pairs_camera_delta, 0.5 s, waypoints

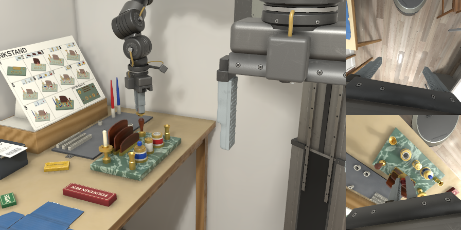R -111 -22 1343, 1 94 34, 47 30 -83, 14. L 112 31 392, 1 94 34, 90 14 -42, 110. Base. Camera 1398, -1 -94 -34

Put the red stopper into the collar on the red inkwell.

R: position x=+54 y=+51 z=+24 rotation rx=-0.1 ry=-0.2 rz=-0.3 grip=-6 | L: position x=-1 y=+1 z=+0 rotation rx=+0.0 ry=+0.4 rz=+0.2 | base forward=+0 left=+0 turn_left=+0.0
